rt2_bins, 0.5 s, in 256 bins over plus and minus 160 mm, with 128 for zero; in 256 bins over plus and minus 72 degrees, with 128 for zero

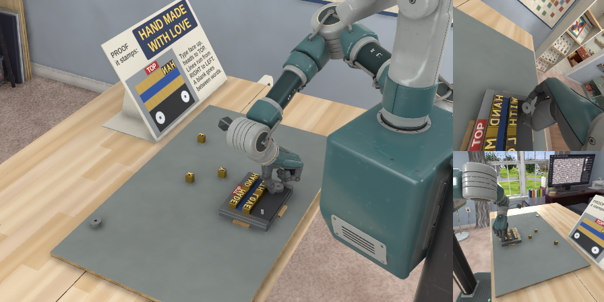R 377 -103 50, 0 -3 -100, -9 -100 3, 12, tips 13 28 124, 15 66 125, 6 43 71, -9 40 63, -21 39 56. Camera -283 707 885, 59 -57 -58, -70 -72 0

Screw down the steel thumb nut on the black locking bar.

0 128 128 128 127 128 226 228 130 130 128 128 126 128 128 128 130 127 128 130 128 128 130
